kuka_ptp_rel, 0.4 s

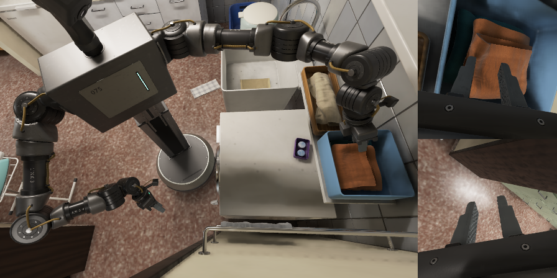R joints 65 37 -112 119 -31 -60 32, 453 -161 95, 53 18 -83, 78 27 56, 28. L joints 93 51 -72 54 -80 -23 -30, 685 587 402, 46 20 -87, 82 -49 32, 32. Torso joints 925. Base. Camera 682 107 1042, -40 10 -91, 50 86 -12

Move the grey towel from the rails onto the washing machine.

R: PTP_REL {A1 0.23, A2 0.03, A3 0.16, A4 0.29, A5 -0.74, A6 -0.01, A7 0.65}
L: PTP_REL {A1 4.42, A2 3.62, A3 -5.59, A4 7.49, A5 2.97, A6 5.47, A7 6.55}
L: GRIP(35.2)
SET_torso({t1 -2.1})
